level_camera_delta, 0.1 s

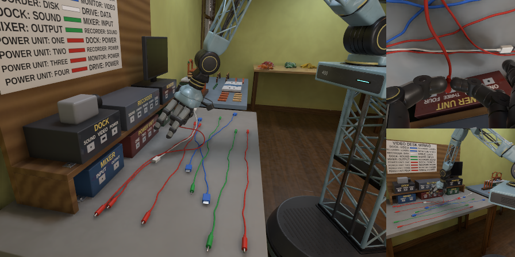R -59 333 907, -40 92 4, -44 -15 -89, 4, tips 0 -18 157, 30 95 176, 0 9 162, -30 94 176. Camera 421, 1 35 94, 100 -2 0

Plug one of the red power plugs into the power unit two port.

R488525477498481500496t500519488i500501500m500469476r500500500
